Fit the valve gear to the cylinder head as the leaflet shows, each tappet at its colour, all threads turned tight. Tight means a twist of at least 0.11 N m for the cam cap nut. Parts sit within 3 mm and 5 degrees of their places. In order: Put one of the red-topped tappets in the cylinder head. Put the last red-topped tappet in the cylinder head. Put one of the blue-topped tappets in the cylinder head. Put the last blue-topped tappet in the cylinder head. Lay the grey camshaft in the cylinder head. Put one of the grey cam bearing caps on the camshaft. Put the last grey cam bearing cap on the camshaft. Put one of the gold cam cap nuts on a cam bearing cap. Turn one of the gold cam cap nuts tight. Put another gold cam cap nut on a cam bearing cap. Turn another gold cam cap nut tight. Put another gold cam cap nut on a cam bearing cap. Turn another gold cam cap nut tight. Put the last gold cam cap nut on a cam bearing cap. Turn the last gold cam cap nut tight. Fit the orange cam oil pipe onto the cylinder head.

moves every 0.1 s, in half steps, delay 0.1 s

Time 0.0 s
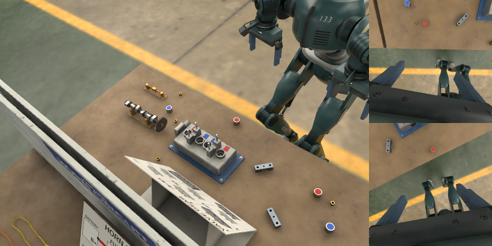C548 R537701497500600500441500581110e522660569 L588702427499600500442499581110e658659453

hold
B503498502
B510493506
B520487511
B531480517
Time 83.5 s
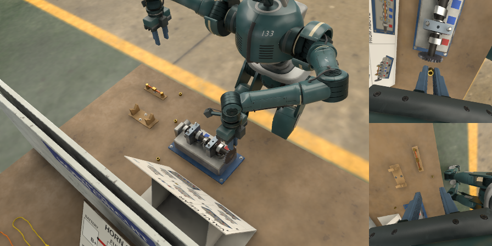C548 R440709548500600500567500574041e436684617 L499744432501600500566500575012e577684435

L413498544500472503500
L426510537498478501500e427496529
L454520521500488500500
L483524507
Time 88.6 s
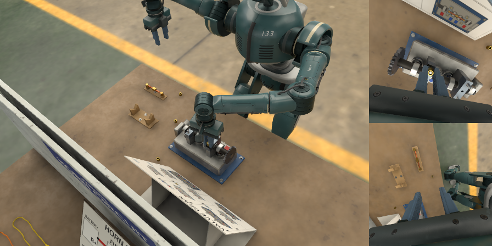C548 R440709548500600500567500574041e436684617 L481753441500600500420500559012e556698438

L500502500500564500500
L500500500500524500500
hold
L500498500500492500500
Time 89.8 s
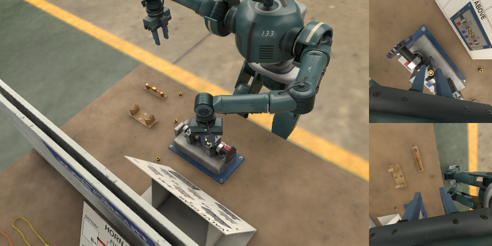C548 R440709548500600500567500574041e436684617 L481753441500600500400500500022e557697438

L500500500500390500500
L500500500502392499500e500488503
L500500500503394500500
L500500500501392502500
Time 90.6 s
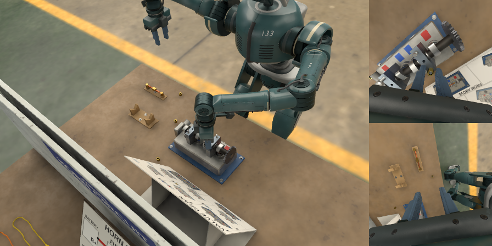C548 R440709548500600500567500574041e436684617 L481753441500600500504500400022e557694438

L500500500500392500500
L500500500500394500500e498486504
L500500500503394500500
L500498500503392500500
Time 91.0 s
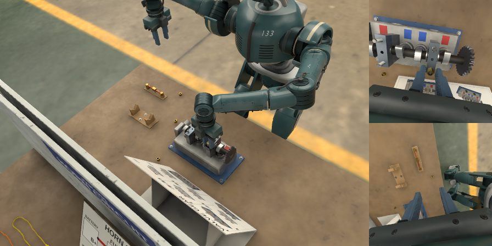C548 R440709548500600500567500574041e436684617 L481753441500600500575500434022e556693439

L502500499503392500500
L500500500501392502500
L500500500500390500500
L500500500502392499500e493482508
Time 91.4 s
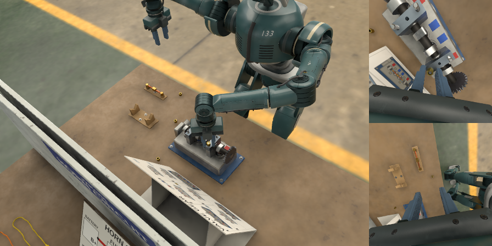C548 R440709548500600500567500574041e436684617 L481753441499600500600501508022e557691439

L500500500503392500500
L500498500501398502500
L500500500500438500500
L498500501500478500500
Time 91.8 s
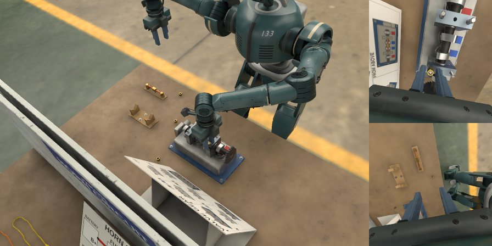C548 R440709548500600500567500574041e436684617 L481753441500600500564500577022e556687440

hold
L500500500500500500478
hold
hold
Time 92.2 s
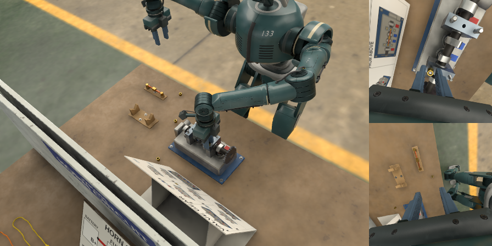C548 R440709548500600500567500574041e436684617 L481753441500600500556500583017e556687441

hold
hold
hold
L500500500500546500500
L500500500500590500500
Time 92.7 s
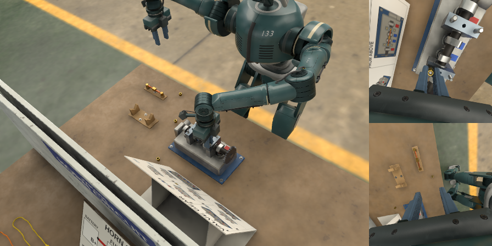C548 R440709548500600500567500574041e436684617 L481753441500600500560500580013e556687441

L500500500497606500500
L500500500497608500500
L500500500497608500500
L500500500498608501500
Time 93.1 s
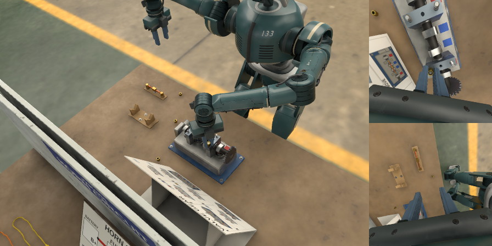C548 R440709548500600500567500574041e436684617 L481753441500600500599500514013e556690440

L500500500498608501500
L500500500497608500500
L500500500497608500500
L500500500498608501500e502502499
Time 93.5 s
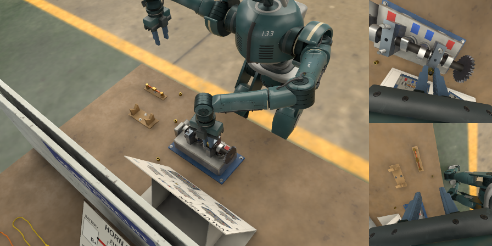C548 R440709548500600500567500574041e436684617 L481753441500600500579500438012e556693439

L500500500498606501500
L500500500497608500500
L500500500497610500500
L502500499497608500500
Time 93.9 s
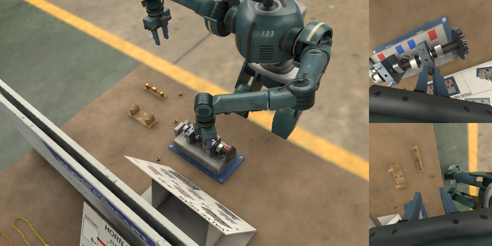C548 R440709548500600500567500574041e436685617 L481753441500600500510500401012e556694439

L502500499497608500500
L502500499497608500500
L500502500497608500500
L500502500497608500500
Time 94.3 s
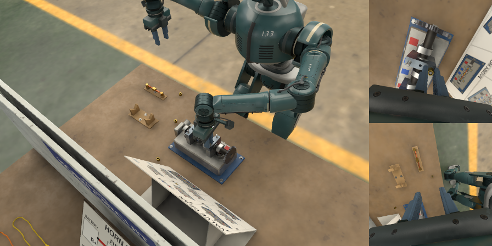C548 R440709548500600500567500574041e436685617 L481753441499600500435500424012e557696438

L500502500497608500500e500500500
L502502499497608500500
L502502499497608500500
L502502499497606500500
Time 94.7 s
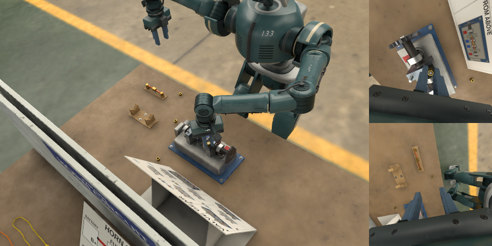C548 R440709548500600500567500574041e436684617 L481753441500600501400500494012e557697438

L500502500497608500500
L500502500497608500500
L500502500497608500500
L500502500497600500510
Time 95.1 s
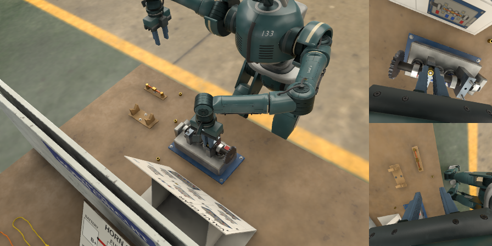C548 R440709548500600500567500574041e436684617 L481753441500600500426500567012e556699438

L500502500498564501500
L500500500500524500500
L500498500500504500500
L500498500500492500500
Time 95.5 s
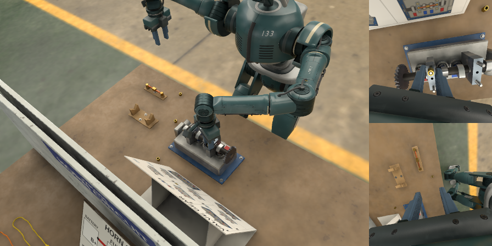C548 R440709548500600500567500574041e436684617 L481754441500600500457500590022e557700438

L500498500500454500500
L500500500501414502500e503488500
L500500500501396502500
L500500500503394500500
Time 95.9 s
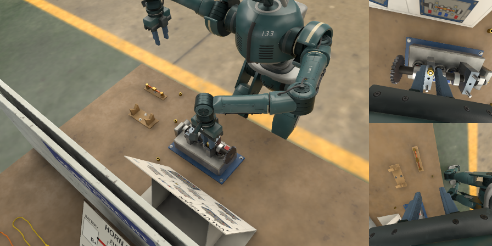C548 R440709548500600500567500574041e436684617 L481753441500600500424500564022e557698438

L500500500503392500500
L500500500502392499500
L500500500500392500500
L500500500501392502500
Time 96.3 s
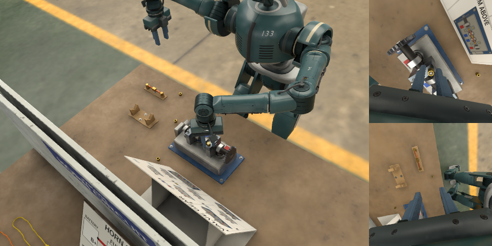C548 R440709548500600500567500574041e436684617 L481753441500600500400500490022e557697438

L500500500501392502500
L500500500503392500500
L500500500503392500500
L500500500503392500500e497488502
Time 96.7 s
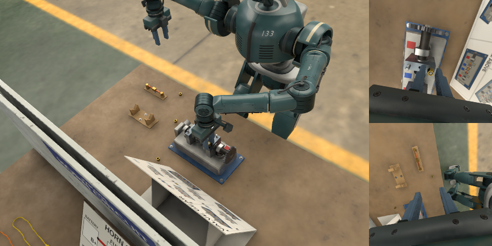C548 R440709548500600500567500574041e436684617 L481753441500600500439500421022e557697438

L500500500501392502500
L500500500500392500500
L500500500502392499500
L500500500503394500500
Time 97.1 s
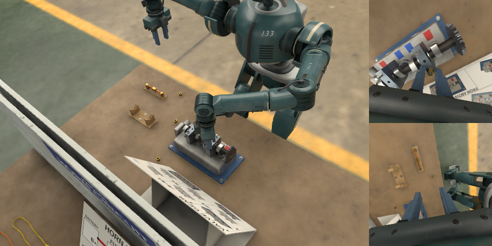C548 R440709548500600500567500574041e436684617 L481753441500600500514500401022e557694438

L500500500501392502500
L500500500501392502500
L500500500503392500500e498484504
L500500500503392500500
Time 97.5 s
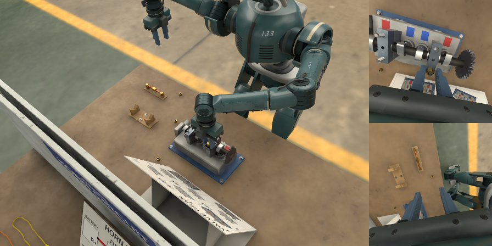C548 R440709548500600500567500574041e436684617 L481754441499600500581500442022e557693439

L499498498500392500500
L500500500502392499500
L500500500503392500500
L500500500501392502500
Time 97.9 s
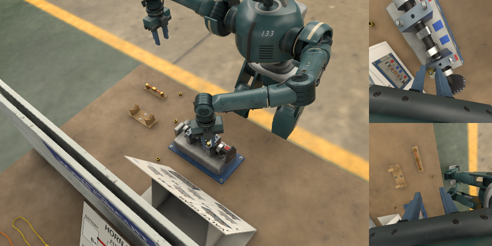C548 R440709548500600500567500574041e436684617 L481753441500600500598500518022e556690440

L500500500501392502500
L500500500503400500500
L500500500502436499500
hold
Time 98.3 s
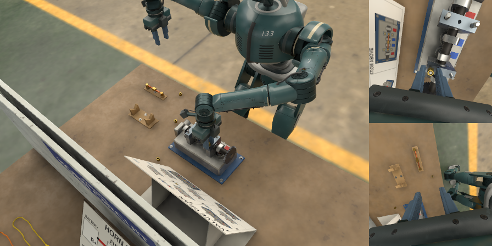C548 R440709548500600500567500574041e436684617 L481753441500600500560500580022e556688440

L500500500500496500500
L500500500500500500478
hold
hold
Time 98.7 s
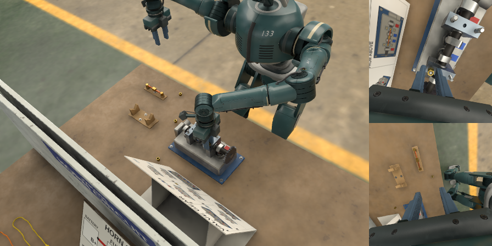C548 R440709548500600500567500574041e436684617 L481753441500600500556500583017e556688440

hold
hold
hold
L500500500500544500500
L500500500498590501500
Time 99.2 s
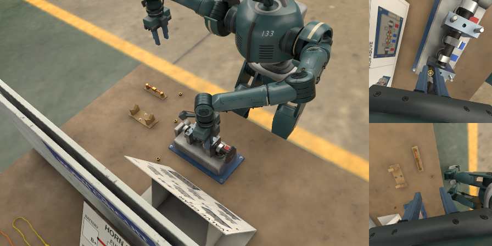C548 R440709548500600500567500574041e436684617 L481753441500600500557500583013e556688440

L500500500497608500500
L500500500497608500500
L500500500497608500500
L500500500498608501500
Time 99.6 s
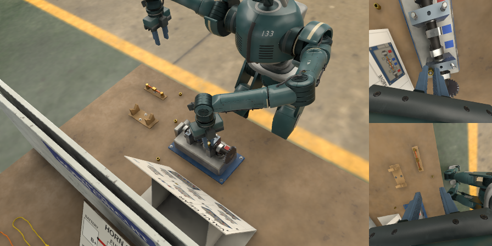C548 R440709548500600500567500574041e436684617 L481753441500600500597500524013e556691440

L500500500498606501500e503504498
L500500500497608500500
L500500500497608500500
L500500500498608501500
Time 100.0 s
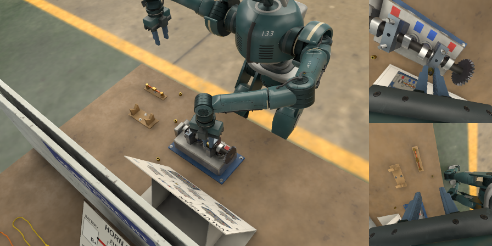C548 R440709548500600500567500574041e436684617 L481753441500600500585500447012e556692439

L500500500498608501500
L502500499497608500500
L502500499497608500500
L502500499497608500500
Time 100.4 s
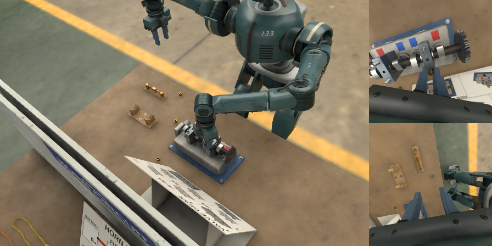C548 R440709548500600500567500574041e436684617 L480753441500600500521500402012e556695439

L502500499497608500500
L502500499497608500500e500500500
L502500499497608500500
L502500499497608500500
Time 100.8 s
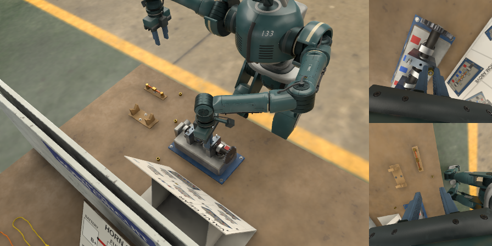C548 R440709548500600500567500574041e436685617 L481754441499600500444500417012e557696438

L502500499497610500500
L502500499497608500500
L502500499497608500500
L502500499496608501500
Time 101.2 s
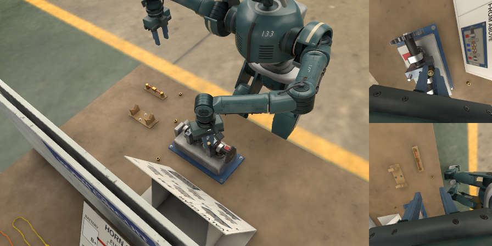C548 R440709548500600500567500574041e436685617 L481754441500600501401500484012e557698438

L502502499496608501500
L502502499497608500500e500498500
L500502500497608500500
L500502500497600500510
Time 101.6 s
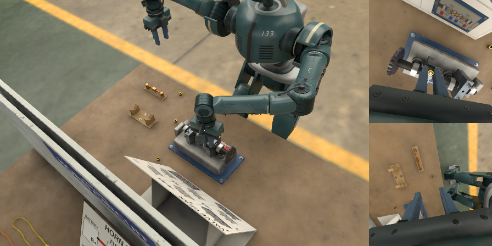C548 R440709548500600500567500574041e436684617 L481754441500600500420499560012e557699438

L500502500499562498500
L500500500500524500500
hold
L500500500500492500500
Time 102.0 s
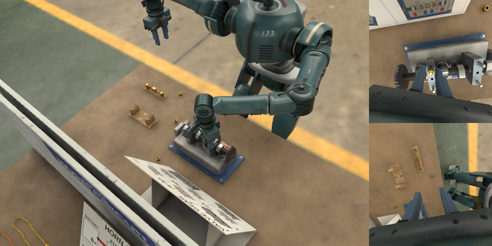C548 R440709548500600500567500574041e436684617 L481754441500600500457500590022e556699438

L500500500500454500500
L500500500500414500500
L500500500501396502500
L500500500501392502500
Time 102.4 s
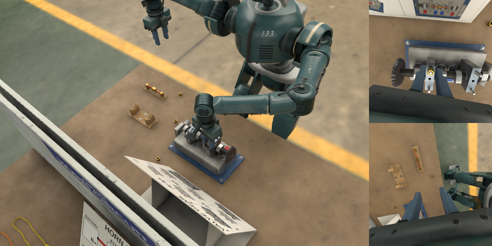C548 R440709548500600500567500574041e436684617 L481754441500600500431500572022e557699438

L500500500503392500500
L500500500503392500500
L500500500503392500500e501488502
L500500500501392502500
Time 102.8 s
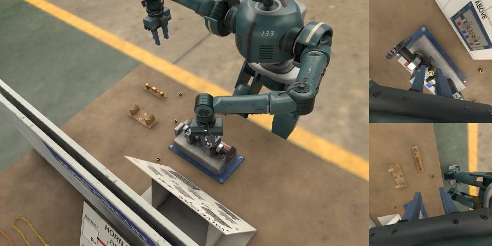C548 R440709548500600500567500574041e436684617 L481754441500600500400500500022e557698438

L500498500500392500500
L500500500502392499500
L500500500503394500500
L500500500501392502500
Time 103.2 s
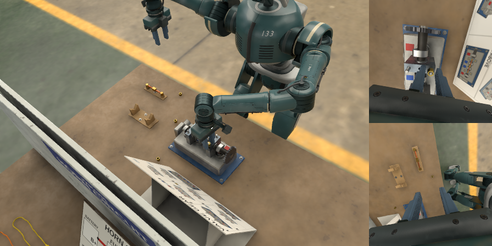C548 R440709548500600500567500574041e436685617 L481754441500600500431500428022e556696438

L500500500501392502500
L500500500501392502500
L500500500503392500500
L500500500503392500500e500486503
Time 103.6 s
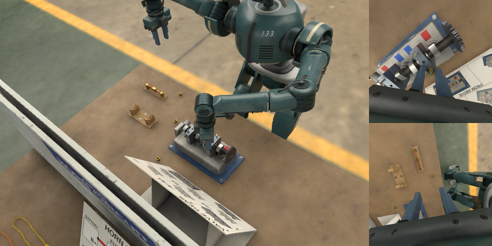C548 R440709548500600500567500574041e436685617 L481754441499600500504500400022e557695438

L500500500502392499500
L500498500500392500500
L500500500501392502500
L500500500503392500500
